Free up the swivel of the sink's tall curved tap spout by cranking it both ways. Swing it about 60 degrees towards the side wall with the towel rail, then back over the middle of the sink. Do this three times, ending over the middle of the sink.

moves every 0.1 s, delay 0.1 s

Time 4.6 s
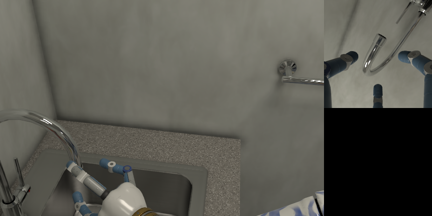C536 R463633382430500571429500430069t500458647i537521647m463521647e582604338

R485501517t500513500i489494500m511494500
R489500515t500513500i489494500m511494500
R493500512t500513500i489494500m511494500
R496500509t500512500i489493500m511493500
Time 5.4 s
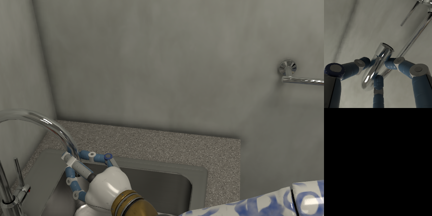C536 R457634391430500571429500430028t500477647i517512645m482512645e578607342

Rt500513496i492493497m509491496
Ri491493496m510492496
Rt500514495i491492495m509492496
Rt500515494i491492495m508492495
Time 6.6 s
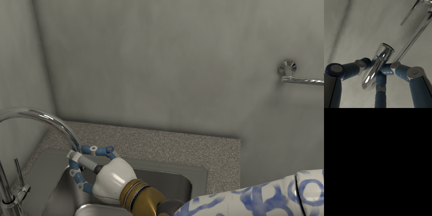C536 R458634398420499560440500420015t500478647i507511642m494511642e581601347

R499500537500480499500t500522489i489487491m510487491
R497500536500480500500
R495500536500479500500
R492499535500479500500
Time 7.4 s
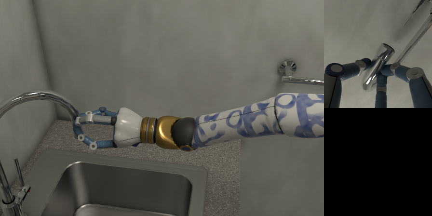C536 R452634423401500511489500401015t500479647i506511642m494511642e582600385

R484497531501480501500
R487497525501484501500
R492498518500488501500
R498498510
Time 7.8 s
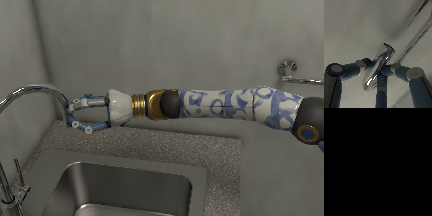C536 R444634433401500484516500401015t500479646i506512642m494512642e575618402

R501498506500498501500
hold
hold
R507497499500505500500
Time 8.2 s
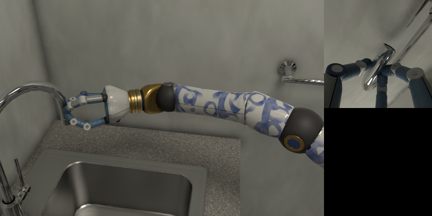C536 R443634434403500478522500403016t500480646i506512642m494512642e573625406

R512497492500509500500
R518497482500514500500
R521497476500518500500
R521498470500519499500
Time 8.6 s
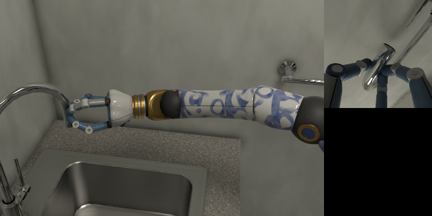C536 R446634431401500489511500401016t500480646i506512643m494512642e578613400

R518499468500519499500
R515499467500520499500
R512500466500520500500
R509500464500520500500
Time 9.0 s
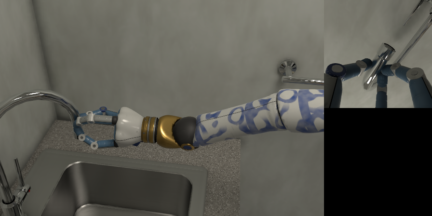C536 R454634420402500518482500402015t500480646i506512643m494512642e584598382

R506500464500520500500
R503500463499520500500
R500500463499520500500
R497500462500520500500
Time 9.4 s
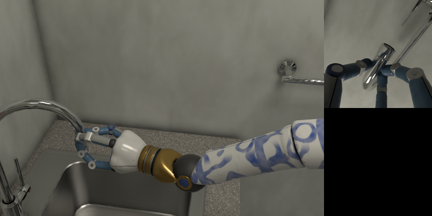C536 R458634407411500545455500411015t500480646i506512642m494512642e583596360

R495500462500520500500
R493500469500516500500
R494500479500511500500
R497500495500503501500
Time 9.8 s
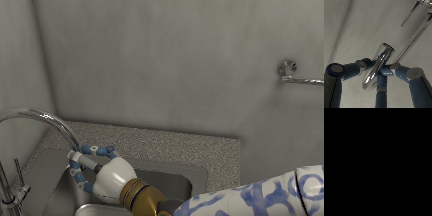C536 R458634393427501568432500427015t500479646i506511642m494512642e579605344

R499500509500494501500
R501500523501486501500
R501500532501482500500
R500500537500480500500
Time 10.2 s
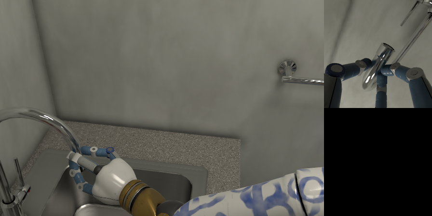C536 R458634396422500563437500422015t500479646i506511642m494512642e581602346

R498500537500480500500t500521490m509487492
R495500536500479500500
R493500535500479499500
R491499535500479499500
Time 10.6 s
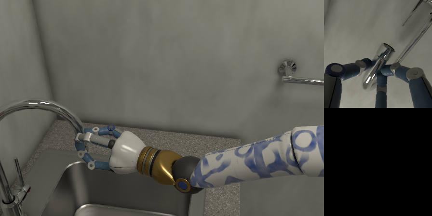C536 R457634412407499536464500407015t500479646i506511642m494512642e583596368

R489499535500479500500
R487499534500479501500
R485498533500479501500
R484497532500479500500
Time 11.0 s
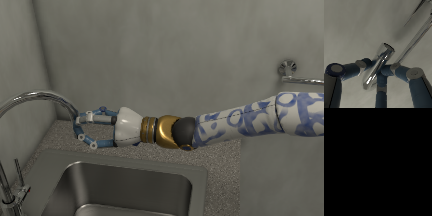C536 R451634424400500508492500400015t500479646i506511642m494512642e581603391

R483497531500480500500
R486498525500483501500
R492498517500489501500
R501498505500498501500
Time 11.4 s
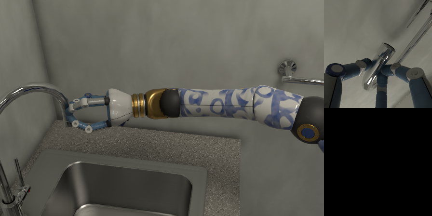C536 R444634433402500481519499402015t500480646i506512642m494512642e574622405

R509498495500506501500
R516497483500513501500m510485491
R520498475500517500500
R521498469500519499500
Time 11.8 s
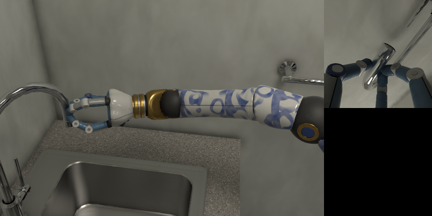C536 R447634430400499492508499400015t500480646i506512643m495512642e581608398

R518499467500520499500
R514500466500520499500
R511500466500520499500
R508500465500520499500
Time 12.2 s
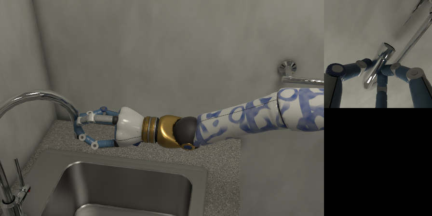C536 R455634418402500521479500402015t500480646i506512643m495512642e585596378

R505500464500520500500
R502500463500520500500
R499500462500520500500
R496500461500520501500
